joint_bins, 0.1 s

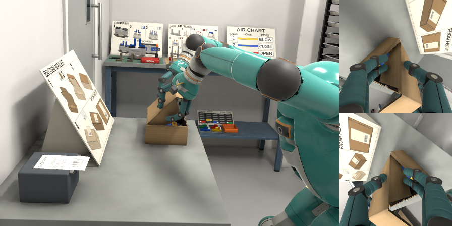R joints 112 79 -59 116 88 -69 -151, 564 -136 111, 46 35 -82, -65 -50 -57, 35, tips 0 -28 146, 12 25 146, -12 24 146. L joints 133 70 -82 113 -92 61 40, 565 60 113, 45 -35 -82, 65 -50 58, 33, tips 0 26 145, 12 -24 147, -12 -24 146. Torso joints 337. Base. Camera 621 1230 451, -5 -96 -28, -100 4 5

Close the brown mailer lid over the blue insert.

126 129 128 129 127 130 128 66 128 128 128 128 127 128 128 128 128 127 129 128 129 126 127 129 66 128 128 128 128 128 128 128 128 129 128 128 128 128
